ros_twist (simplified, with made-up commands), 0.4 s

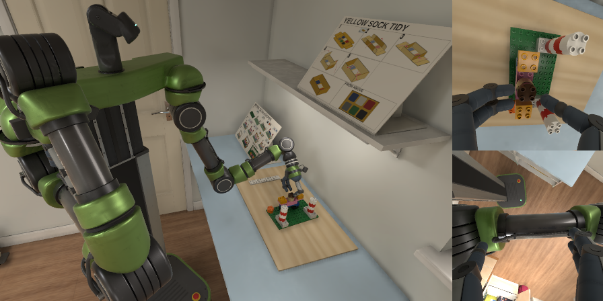R 248 -232 1394, 0 0 -100, 100 0 0, 126, tips 0 -75 146, 12 74 147, -12 74 147. L 407 567 895, 16 -9 -98, 86 -47 19, 36, tips 0 27 129, 12 -26 130, -12 -26 130. Base. Camera 726 -324 1699, -54 65 -54, 76 65 2

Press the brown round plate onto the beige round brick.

right_twist: {linear: {x: 0.000, y: 0.000, z: 0.000}, angular: {x: 0.00, y: 0.00, z: 0.00}}
right_gripper: {position: 0.126}
right_thumb: {thumb_x: 0.000, thumb_y: 0.000, thumb_z: 0.000}
right_index: {index_x: 0.000, index_y: 0.000, index_z: 0.000}
right_middle: {middle_x: 0.000, middle_y: 0.000, middle_z: 0.000}
left_twist: {linear: {x: 0.001, y: 0.000, z: 0.009}, angular: {x: 0.20, y: 0.35, z: -0.02}}
left_gripper: {position: 0.026}
left_thumb: {thumb_x: 0.000, thumb_y: -0.011, thumb_z: 0.000}
left_index: {index_x: 0.000, index_y: 0.014, index_z: 0.000}
left_middle: {middle_x: 0.000, middle_y: 0.010, middle_z: 0.000}
cmd_vel: {linear: {x: 0.000, y: 0.000}, angular: {z: 0.000}}
